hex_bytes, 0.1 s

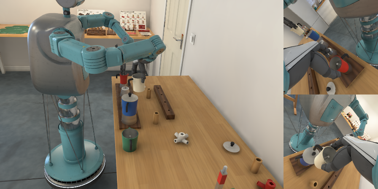R 8 449 1009, 0 100 0, -55 0 83, 64, tips 15 10 124, 21 92 127, 4 85 125. L -99 594 1437, 1 100 1, 6 -1 100, 68, tips 15 -5 124, 22 -88 125, 4 -88 125. Base. Camera 1532, 2 48 88, 100 -5 0

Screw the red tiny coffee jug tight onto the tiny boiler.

8008008008008008007CC8008008008008008008008008008027FB7F88038057464A0800800800800800800800800800800800800
